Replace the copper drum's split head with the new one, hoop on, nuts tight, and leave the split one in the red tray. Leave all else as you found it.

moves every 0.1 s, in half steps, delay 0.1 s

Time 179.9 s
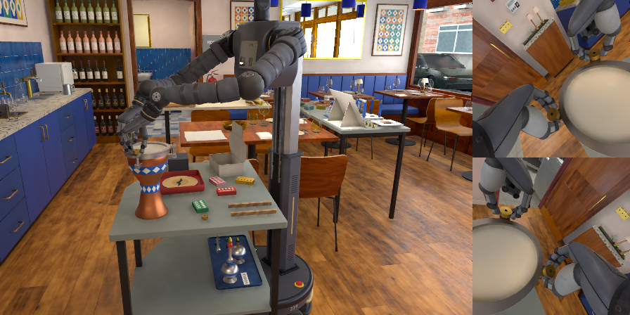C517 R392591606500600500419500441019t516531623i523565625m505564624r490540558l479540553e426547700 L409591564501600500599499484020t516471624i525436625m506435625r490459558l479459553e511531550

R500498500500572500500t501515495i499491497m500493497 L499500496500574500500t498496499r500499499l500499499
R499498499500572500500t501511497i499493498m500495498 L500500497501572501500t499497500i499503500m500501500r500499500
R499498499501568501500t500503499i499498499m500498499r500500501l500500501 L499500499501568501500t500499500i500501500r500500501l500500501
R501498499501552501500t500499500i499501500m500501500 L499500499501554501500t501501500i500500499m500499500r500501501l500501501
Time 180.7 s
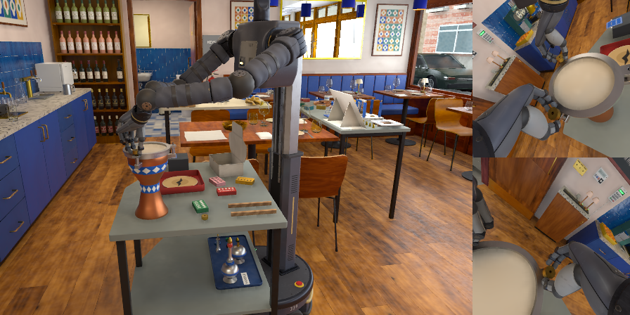C517 R392590605500600500404500473026t515527624i524569625m506568624r490541558l478541553e429549692 L409591563501600499587499451028t515475624i525431626m506432625r490459558l478460553e506530553

R501502501500422500500i500499500 L501498504501426501500i500498500m500499500e536512480
R499502501500422500500t500498500r500500502l500500501 L498500504501424501500i500499500r500500502l501500502e526526496
R499500501499422499500i500501500 L499500501501422501500i499500500m500499500r500500504
R500500500499420499500m500501500l500500502 L497498500500420500500r500501503l501502503
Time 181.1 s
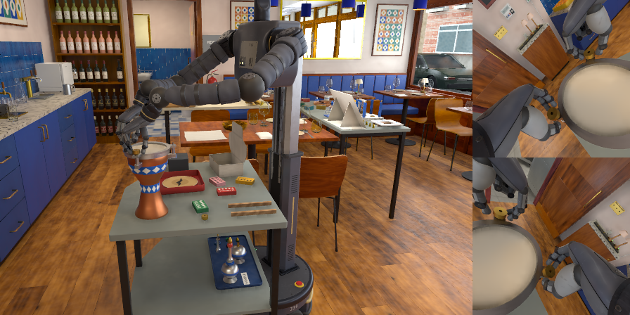C517 R392591606500600501433500426027t515526624i524568625m506568624r491541559l478541553e424545703 L409591564500600500600500504030t515476624i524430626m506431625r490459560l479460554e512533550

R500500500500418500500m500501501r500499503 L500500500500418500500r500500502l501502503
R500500500500416500500t500499501m501501501r500498503l501498503e476460503 L499498501499418501500r500500502l500502503
R499500501499416499500m501501501r500499503l501498503 L499500501500416500500l500500502
R497498500499416499500r500500502l500499504 L497500500500416500500r499500502
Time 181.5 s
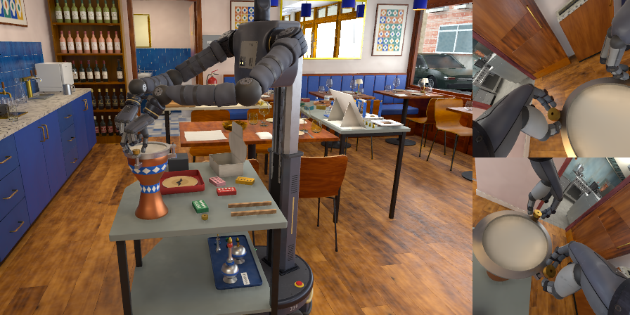C517 R392591606500600501488501401030t515524624i524569625m506569625r491539563l479539556e420538704 L409591564500600500580500560030t515476624i524430626m506430625r491459563l479462558e507538556

R499498499499418499500t500502500i500499501m500497500r499501503l500500503 L499502499500416500500t500498500i500503500m500502500r499500503l500499502
R499498499497424500500t500505500i500497501m500495500 L500502500499424499500t500495500i500506500m500504500
R501500499497434500500i500496500 L501502501499434499500i500505500e451494550
R501498499499456499500t500507499m500497499 L501500501499458499500t500498500i500502500m500501500
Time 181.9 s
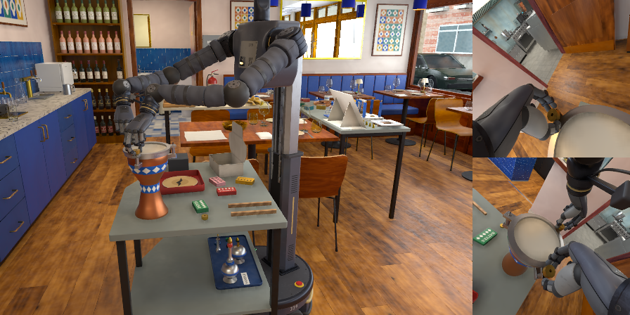C517 R392591605500600500542500409024t515528625i524567626m506566626r490540566l479539559e420535692 L409591564499600500536500593024t515473624i524435626m506434625r490459566l478461559e497539567

R503498500500482500500t501513496i499494498m500494497r500501498l500500498 L501500499500482500500t501489497i499504498m500504498r500500498l501500498
Rt501509497i499497499m500496498r500500497l501500497 Lt502482494i499508497m500507497r500500497
Rt500510497i499495499m500494498 L503498500l501500497
Rt501511497i499494499m500493498r500500497l501501497 Lt502480493i499509497m500507497r500500497l501500497
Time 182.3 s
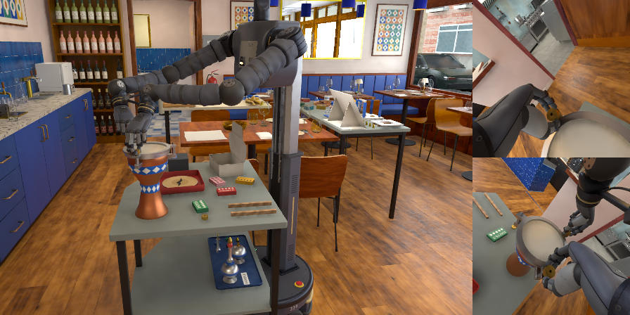C517 R392591606500600500549500413021t515530624i523566625m506565625r490540563l479539557e420534690 L409591564499600500528500596020t515470624i524436625m506435624r490459563l479461557e496539569

R501498499500502500500t501513497r500500497 L501498499500502500500t502479493i498510497m500508497r500500497
R500498500500520500500l500500498 L501498499500522500500t502478493i498511497m500510497l500500498
R501500501501546501500t501511497m500495498r500501497l500500498 L501498499500546500500r500499497l500500498
R501500501501570501500t500509498i500496499l500500498 L501498499500568500500t502480493i499510497m500508497l500499498
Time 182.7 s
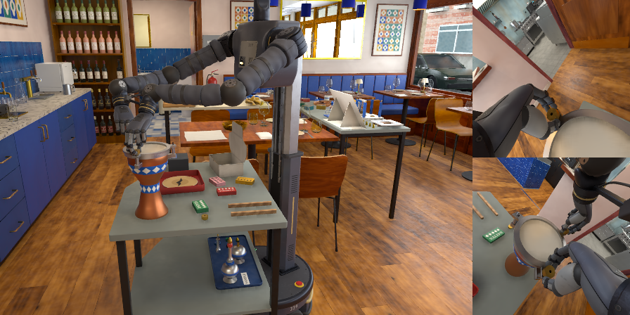C517 R392591605500600500534500406020t515530624i523565625m507565625r490540560l479540554e420536695 L409591564500600500543500590019t515470624i524436625m506436624r490459560l479461554e499539566

R504500502500584500500t500506499i500497499m500497499r500501497l500501498e516542559 L501498499499586499500t501483495i499508498m500506498r500499497l500499498
R501500501499590499500r500501498l500501498e529558541 L501498499500592500500t501487496i499506498m500505498r500499497l500499498
R501500501500592500500t502506499i499498499 L500498497500592500500t500489497i499505499m500504499
R501500501500590500500r500501500 L501498499500592500500t500491498i499504499m500503499r500499498l500499499e532466455
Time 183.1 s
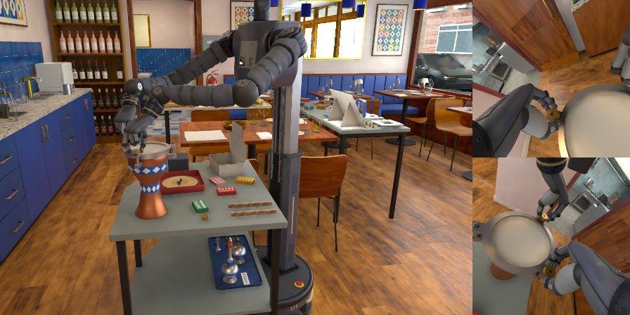C517 R392591606500600500471500404021t514530624i524565625m507566626r490541557l478541552e424544704 L409591564500600500589500546020t516471624i524436625m506436624r490458557l478460552e509537555

R500500500500586500500t502504499l501500501 L501500499501586499500t499492498m500502499r500499499
R501500499500580500500r500500501 L500500497503578500500l500499499
R500500500500576500500r500500501 L500500497501576501500t499493498i499504499
R501500501501574501500t501506498l500500501 L500500497501574501500t499492498
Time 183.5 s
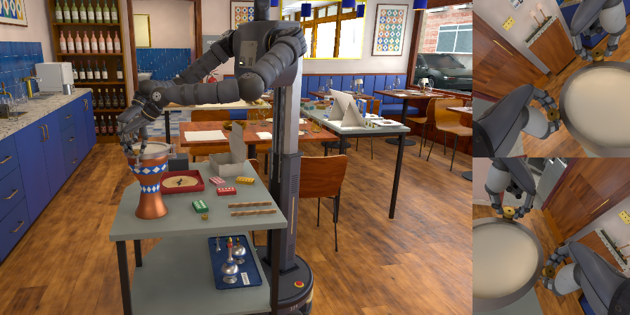C517 R392591606500600499422500437022t515529624i523566625m507566626r490542558l479541553e429550700 L409591564501600500599499488021t516471624i524436625m506435624r490457556l478458551e511532550

R503500500503574500500 L500500497500574500500t499490498i499505499m500504499
R501500499501574499500t500504499 L500500497500574500500t499491498
R500500500500570500500t500501500i500499500m500499500 L499500499501570501500t500497499i500502499m500502499
R500500500501562501500t500499500i500501500m500501500 L499500499501562501500t500501500i500500499m500499500
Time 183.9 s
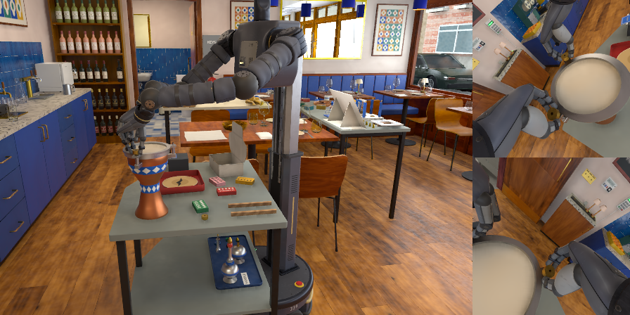C517 R392591606500600499401500486022t516529624i524566625m507566626r490542558l478541553e435554688 L409591564500600500580500440021t516471624i524435625m506435625r490457556l478458551e504531555

R500500500503520500500t500498500i500502500m500502500 L499500499500522500500t500502500i500498500m500498500
R500500500501470499500t500497500i500503500m500503500 L500498500500474500500t500503500i500497500m500497500
R501500501500440500500t500497500i500503500m500503500e475496555 L501500501500440500500t500503500e550502460
R503498503500428500500i500501500 L503498503500426500500e550504463
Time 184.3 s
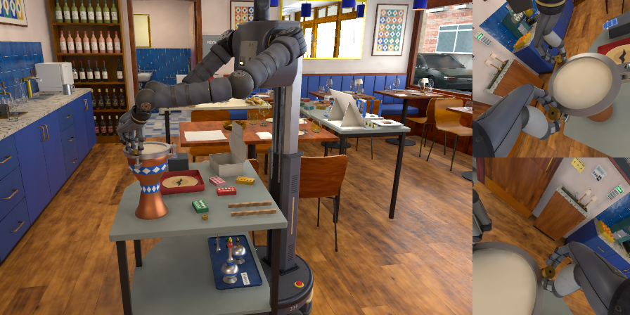C517 R392591605500600500403500476028t515526624i524569625m507569626r490542558l478541553e434553690 L409591563501600500585499447027t516474624i524432625m506432625r490457556l478458551e506531553

R501498501500422500500t500498500r500500502l500500501 L503498506500424500500i500499500r500501502l500501501e540518482
R500500500499422499500r500500503l501498503 L500500503501424501500t499501500m500499500
R499500501499424499500r500500504 L499500501501424501500t499501500r500502506l501502505
R499500501499424499500r500500503l500500502 L499500501500424500500m500499501
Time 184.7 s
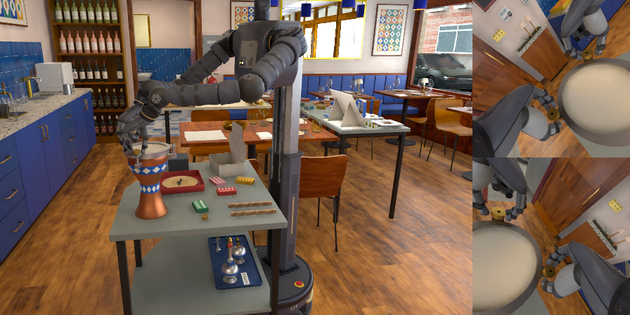C517 R392591606500600501431501428030t515524624i524569625m507570626r490542561l479539556e428549701 L409591564500600500600500500030t516475624i524431625m506431625r490459559l478460553e512534551

R500500500499418499500l500500502 L499500501500418500500
R499500501499414499500r500500502 L500500500500412500500r500500502l500500502
R499498501497412500500l500500502e472460493 L500500500500412500500r500500502
R497498500497412500500r500500502l500500502 L497498500499412501500r500500502l500500502
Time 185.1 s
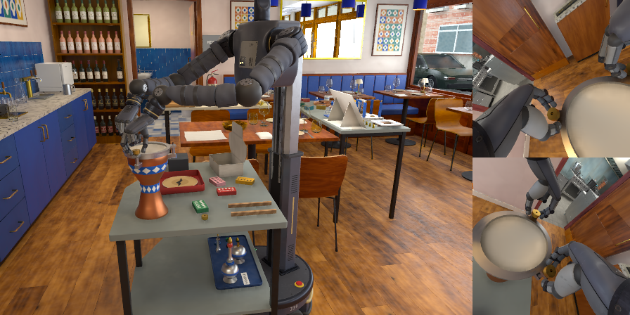C517 R392591606500600501478501403031t515524624i524569625m507570626r490542564l479539558e424544704 L409591564500600500586500552030t515476624i524431625m506430625r490459563l478461556e510537554

R496498498499414499500t500502500i500498500m500497499r500499502 L497502500500412500500t500498500i499502500m500503500r500500503l501500503
R500498497499420499500t500505500i500495500m500495499 L500502500500420500500t500495500i499505500m500505500
R501498499499434501500m500495500 L503500500499434499500
R501500499500478500500t500507498i500497499m500497499 L503500500500478497500t500492498i500504499m500504498
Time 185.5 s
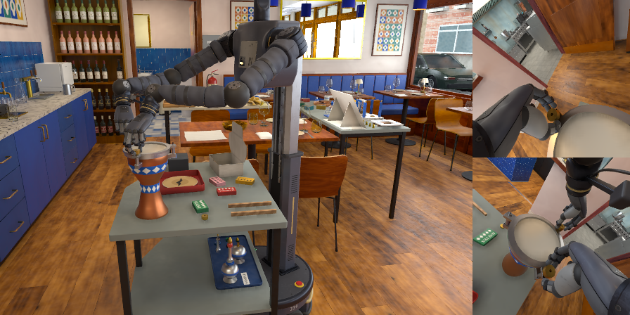C517 R392591606500600500537500407025t515527624i524567625m507567625r490541566l478539559e421538695 L409591564499600500541500591024t515473624i523434625m506434626r490460566l479461559e500540565

R501500501500528500500t501518494i499492497m499492496r500500497l501500498 L501500501500528497500t502481494i499508497m500509496r500500497l500500498e515496478
R503500503501564501500t501517495i499494498m499493497 L503498500500564500500t503475491i499511496m499511495
R504498502500582500500i499493498r500500497l501500497e514538557 L501498499500582500500t502477492r500500497l501500497
R503498500500588500500t503519493i498490497m500491496r500500497e523544544 L501498499500590500500m500511496r500500497
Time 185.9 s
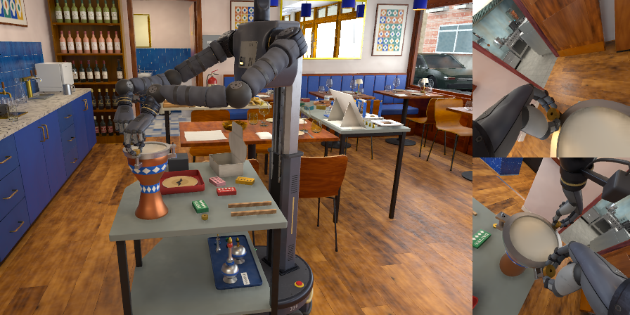C517 R392591606500600501505501400020t514531623i524566625m506566625r490541563l479539557e422541700 L409591564500600500568500574019t516470624i524436624m505436624r490460563l479461557e504540560

R501498499500590500500t503520493i498489497m500489496l500500498 L501498499500590500500r500500497l501499498
R501498499499590501500t504524491i498486496m500486495r500500497l500500498 L501498499500590500500t500480494i498509498m500509497r500500497l500500498e535470455
R501498499499586501500t503523492m500487495r500500497l500501498 L501498499501586501500t500483494i498508498r500500497l500500498
R501498499501580501500t503521493i498488497m500489496l500501498 L500498497501580501500t500485495i498507498m500507497l500500498
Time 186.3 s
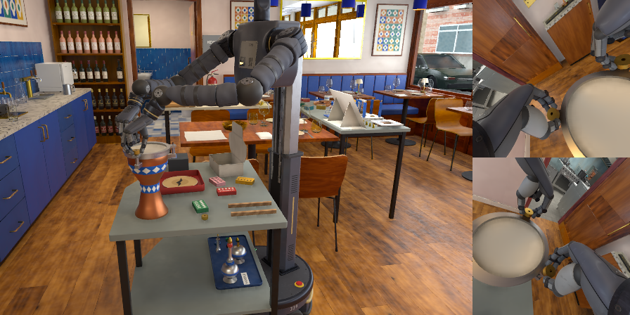C517 R392591606501600500450500413019t515531623i524565625m506565625r490540560l479539555e426547704 L409591564501600500597499525019t516470624i524436625m506435625r490460560l479460555e511536553

R501498499501578501500t503518494i498491497m500491496r500501497l500501498 L500500497501576501500t499488497i499506499m500506498r500499497l500499498
R500498500501576501500t503514496i498492498m500492498l500501498 L500498497500576500500t499490497i499505499l500499498
R500498500500576500500t502512497i499493498m500494498l500501498 L497498497500576500500
R500498500500576500500t501509497i499494498m500495498r499501499 L497500497500576500500t499492498i499504499m500505499
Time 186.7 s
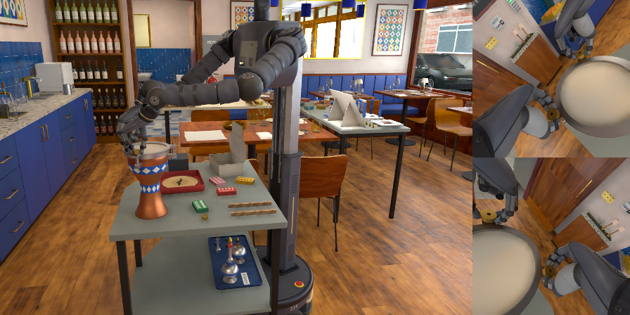C517 R392591606501600499408500460020t516530624i524565625m506565625r491541557l478541552e433554694 L409591564501600499593499463020t516470624i524435625m506435625r491459557l479459552e509532552

R501500499501570501500t500504499i500498499m500498499r499500500l500500501 L499498499501572501500t499496499i500502499m500502499
R501500499501562501500t499500500i500501500m500501500r500500501 L499500499501562501500t499500500i500499500m500499500r500500501l500500501
R500498500501522501500t500499500i500502500m500502500 L499500499501522501500t500501500i500498500m500498500
R500498500501472501500t500498500i500503500m500503500 L500498500500474500500t500503500i500497500m500497500e524500478
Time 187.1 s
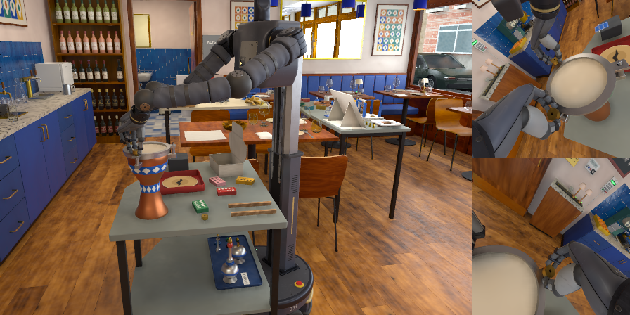C517 R392591605500600500400500498023t515528624i524567625m506566625r490541558l478541552e437555684 L409591564500600500572500431023t516472624i524434625m506434625r491459558l478459552e501531557

R501500501500440500500t500498500i500503500m500503500 L501498501500442500500t500503500i500497500m500496500
R503500503500430500500i500501500m500502500 L503498503500430500500i500498500
R500500503500426500500e470484559 L501500504500428500500e536506478
R499500501500426500500t500498500i499500500r500500502l501499502 L500500503501428501500t499501500r500500502l501502503
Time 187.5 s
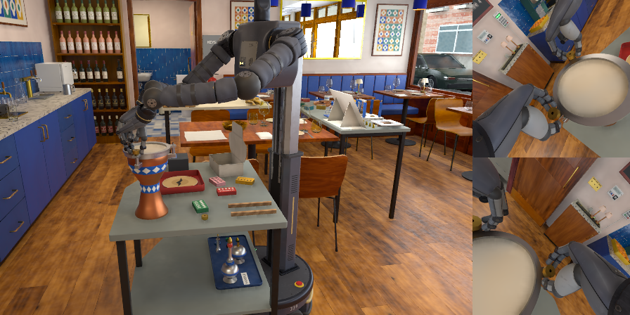C517 R393591606500600500409500458027t515527624i524569625m506569625r490541558l478541553e434555693 L409591564500600499594499465029t516475624i524431625m506431625r491459558l478459553e508531551

R497498500499426499500r500500503l501498503 L499502501501426501500t499501500
R500500500499424499500t500498500i500501500r500500504l500499504 L500500500500424500500t499501500m501500500r500501506l501502503
R500498500499420499500m500501500r499500504l500499504 L499498501500420500500l500500502
R500498500499414499500t500499500l500500504 L499498501501414501500r499500504l500500502
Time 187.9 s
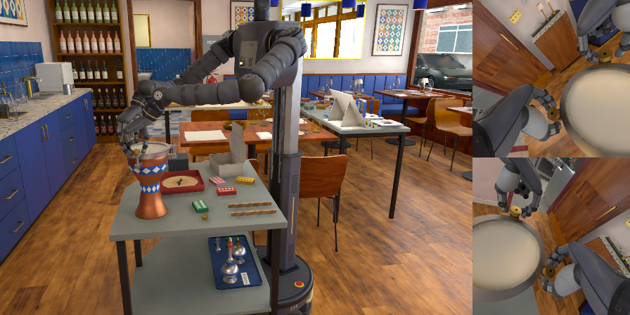C517 R392591606500600501445500416029t515525624i524569625m506569625r490541561l478540556e428550702 L409591564501600500598500519030t515476624i524431625m506431625r491460562l479462556e512533550

R497498500499410499500r500500502l500500502e472458496 L499500501501410501500r499500502
R496498501499410499500r500500502l500500501 L497500500500408500500r500500502l500500502
R497498500497410500500t500501500i500499500m500499500r500499502 L499500499499410499500t500499500i500501500m500501500l500500502e445508555
R500498497497418500500t500504500i500496500m500495500r500499502l501500501 L500502500499418499500t500496500i500505500m500505500r500500501
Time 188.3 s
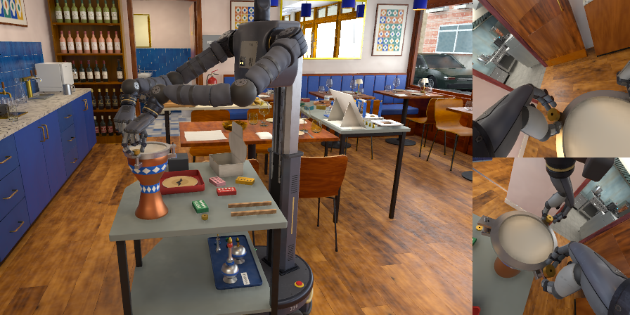C517 R392591606500600501516501401030t515524624i524570625m506570625r490541565l478539559e422541699 L409591564500600500560500580030t515476624i524431625m507431625r490460566l479461559e503538561

R500498497500430500500 L500500500500430500500
R501498499500472500500t500504500i500496500m500496500 L503500500501470499500t500498500i500501500m500501500
R501498501500524500500t500505499i499499500m500498499r500500499l500500499 L503500500500522497500t501489498i499504499m499505498r500500499l500499499
R503500503500562500500t501516495i499494498m500494497r500500497l500500497 L503500500499562499500t501481494i498508497m499509496r500500497l501500497e540496452
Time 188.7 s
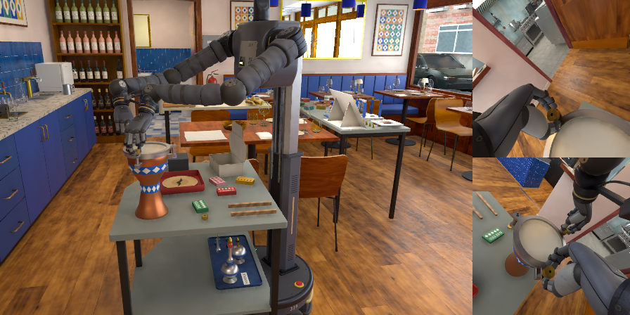C517 R392591605500600500535500406023t515528624i524566625m506566625r490540566l479539560e422539694 L409591564500600500542500591023t516472624i524435625m506434625r490460566l479461559e498539566

R503500503500580500500t502520493i499492497m500491496e519544556 L503498500500582500500t501480493i498509497m500509496l501499497
R503500500500588500500i499491497r500500497l501500497 L503498497500588500500t501480493i499509497m500510496r500500497
R501500499501590501500t503518494i498490497m499489496r500500497e524538529 L502498496500590500500t501480493i499510497m500511496r500500497l501499498
R501498499500590503500t504521492i498488496m499488495l501501498 L501498499500592500500t500480493l500500498e536472456
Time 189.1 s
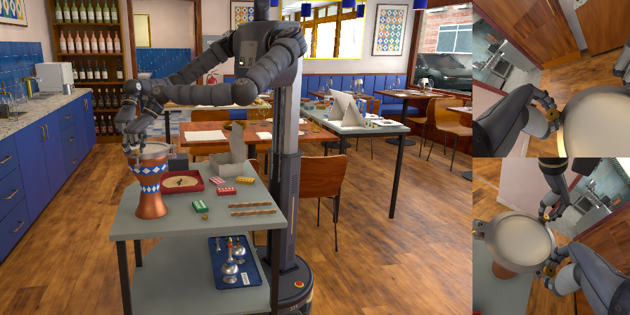C517 R392591606501600501474501403019t515531623i524565625m506566625r490540562l479539556e426547703 L409591564501600500587499549019t517470624i524436625m506435625r490460562l479460556e508536554

R501498499499586501500t504522492m499488495r500500497l500501498 L501498499500586500500t500481493i498508497m500510496r500500497l500500498
R500498500500578500500t503523492i498486496m500487495l500500498 L500498497501578501500t499483495i499508498m500509497r500500497l500500498e511470476
R500498500500574500500t503522493i498487497r500501497l500500498 L500498497501574501500t499485495i499507498l500499498
R501498499500574500500t502521493i498488497m500489496l500501498 L500498497500574500500m500508497r500499497l500499498
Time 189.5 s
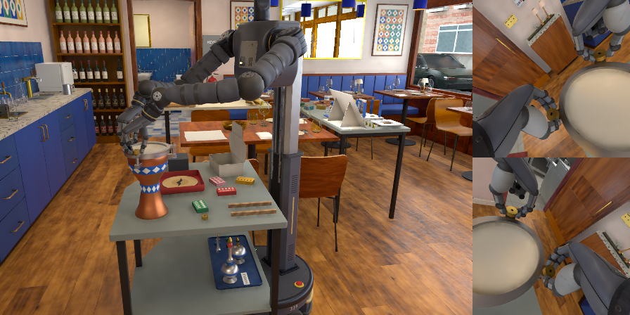C517 R392591606500600500425500434019t515531624i524565625m506564624r490540559l479540553e431553700 L409591564501600500600499492020t516470624i524436625m506435625r490460559l479460553e511530549

R501498499500574500500t502518494i498489497m500491497r500501498l500501498 L499500496500572500500t499487496i499506498m500507497
R500500500501572501500t501514496i498492498m500493498r500501498 L499498496501572501500t499488496i499505498l500499499
R500500500501570501500t501507498i499496499m500496499r500500499 L499498496501570501500t499494498i499503499m500503499
R500500500500566500500t500501500i500499500m500500499r500500501l500499501 L497500497500568500500t500499500i500501500m500500501r500501501l500500501
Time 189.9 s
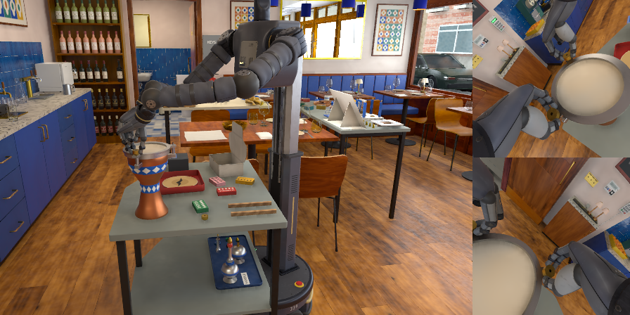C517 R392591606500600500402500482020t515530624i524565625m506565625r490541557l478541552e437556688 L409591564500600500582500443020t517470623i524435624m506434625r490459557l478459552e505530554

Rt500499500i500501500m500501500 L499498499500538500500t500501500i500499500m500499500
R500500500503484500500t500498500i500503500m500502500r500500501l500500501 L500498500501486501500t499503500i500498500m500497500
R500500500503446500500t500497500i500504500m500503500e475496547 L500500500500448500500i500497500
R501500501500430500500i500503500 L503500500500432500500
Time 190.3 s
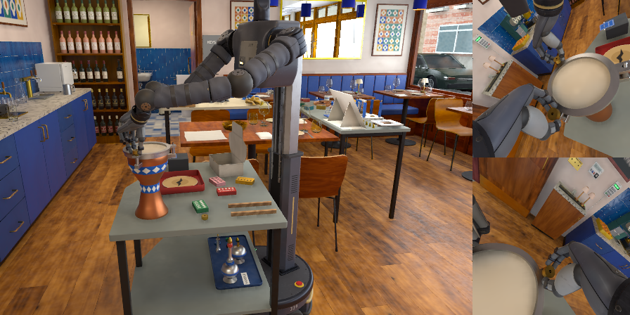C517 R392591605500600501402500480026t515527624i524568625m506567625r490541558l478541553e437556688 L409591564500600500583500444026t516473624i524433625m506432625r490460558l478459553e505530554

R500498503499426499500i500501500 L501498501500426500500t500501500
R499500501499424499500t500498500r500500502l500500502 L500498503503424500500e529514487
R500500500499422501500t500498500r500500504 L498498504501424501500
R500498500499422501500t500498500m500501500r500499503l501497503 L499502501500422500500t499502500r500500503l500500502
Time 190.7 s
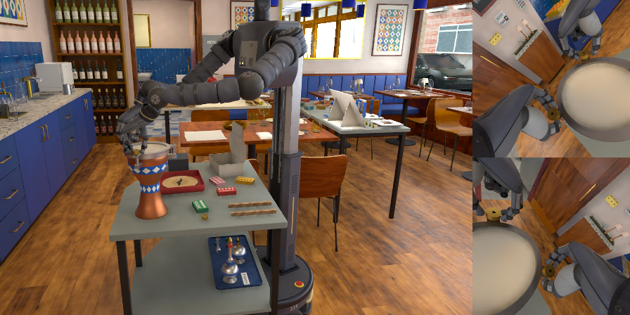C517 R392591606500600501427500431029t515525624i524569625m506569625r490541560l478541554e431553700 L409591564500600500600500495028t516474624i524432625m506431625r490460558l478459553e512533550

R500498500499418499500r500500502l501498503 L500500500500418500500i499499500r500500504
R500498500499410499500r500500502l501499503 L499500501501412501500r500501503l501502503
R499498499499406499500e466454498 L497500500500406500500m500499500r500499504l501502503
R497498500499408499500r500500502l500500502 L499500501500406500500l500500503
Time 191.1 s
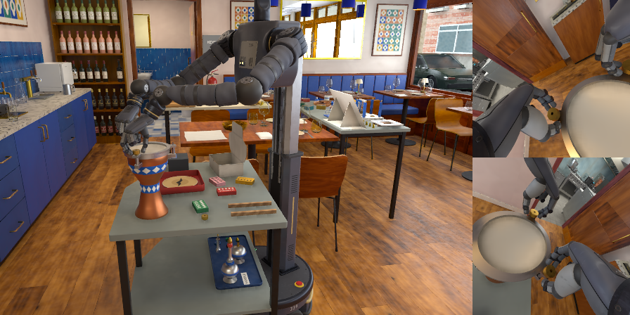C517 R392591606500600501483501401030t515524624i524569625m506570625r491541563l479539558e424545703 L409591564500600501583500556030t515475624i524431625m506431625r491461562l479461556e508537555

R496498501499410499500t500501500i499498500m500499500r500500503l500500502 L500500500499408499500m500501500r500499504l500500504
R499498499499418499500t500504500i499495500m500496500 L500500500499418499500t500497500i500503500m500505500
R500498497497430500500 L500500500499430499500
R501498499497454500500t500504500i500500499m500496500 L503502500499454499500i500503500m500504500
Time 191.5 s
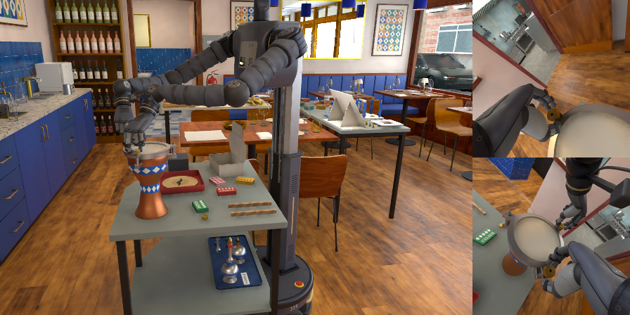C517 R392591606500600500541500409024t515527624i523567626m506567625r491541566l479539559e422539692 L409591564499600500537500593025t516474624i523433625m506434625r491460566l479461560e497539567

R501498499500480500500t500504499i500497499m500499499 L503500500500480500500t499498501i500503501m500499500
Rt501514496i499493498m500495498r499500497l500501498 Lt500492498i500503499m500505498r500500499l500500499
R501500501t502523492i499488497m500491496l501500497 L501500501t501481494i499508497m499510496r500500497l500500497
Rm500490496r500500497l501501497 Ll501500497
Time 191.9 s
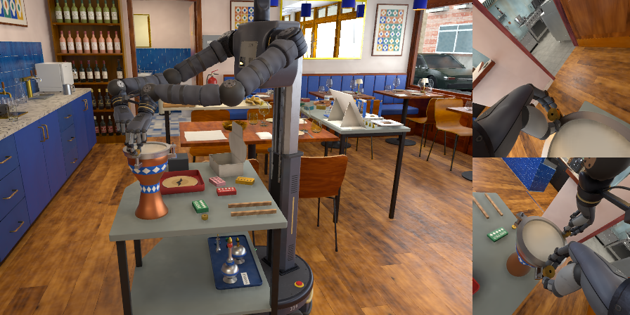C517 R392591606500600500549500413020t516530624i523565625m506566624r490541564l479539558e422537689 L409591564499600500528500596021t515471624i524435625m506435625r491460565l478461559e496539569

R500500500500518500500t501518494m500491497r500500497l501501497 L500500500499518499500i499508498r499500497e509494483
R501500501500544500500t501517495 L500498500499544499500t502482494i499508498m500509497r499500497l501499498
R503500500500566500500t502516496i498491498m500492498r500500497l500500498 L501498499501566499500m500510496l501500498
R503500500500582500500r500501497l500500498 L501500499501580499500t502481493i498508497r500500497l500500498
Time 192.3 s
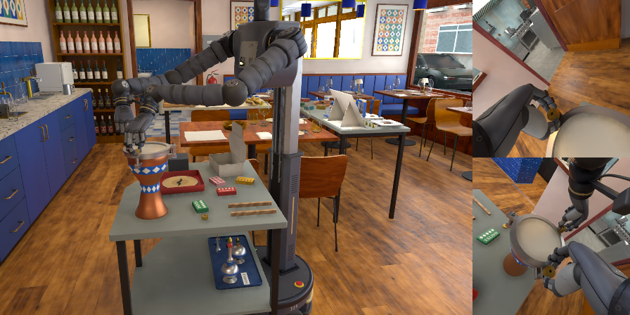C517 R392591606500600500523500403019t514530624i524564625m506565625r490541561l479540555e422541697 L409591564500600500554500584019t516470623i524436625m505436625r490460561l479460556e501539563

R501500501500588500500t503515495i498492498m500493497l500500498e513528550 L501500499500588500500t501483495i498508498m500509497l500500498e554488443
R501500501500590500500t503514496i498493498m500494498r500501497l500501498 L501500499501590501500t501482494r500499497l500500498
R501502501500590500500t503511497i499493498m500495498l500501498 L500498500501590501500t501481493i499509497m500510496l500499498e536472456
R500500500500586500500t503508498i499494499m500496499r500501498 L500500500500586500500t500482494i499508497m501509496r500499497l500499498
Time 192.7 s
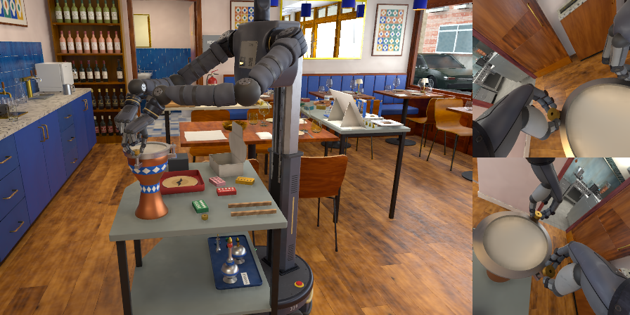C517 R392591606500600500459500409020t515530624i524565625m506566625r490542557l478541552e426547704 L409591564500600500594500533019t516470623i523435625m505436625r490459558l479460553e510535552

R500500500500578500500t502507498i499495499m500497499l500501499 L501500499500578500500t500484495i499507498m501508497r500499498
R500500500500574500500t502506499 L501500499501572499500t500485495m500507497l500499499
R501502501501574499500t501506499i499496499 L499500499501572499500r500499499l500499499
R501500501501574499500t501505499 L499500499500572500500t499486496m500508497r500499499
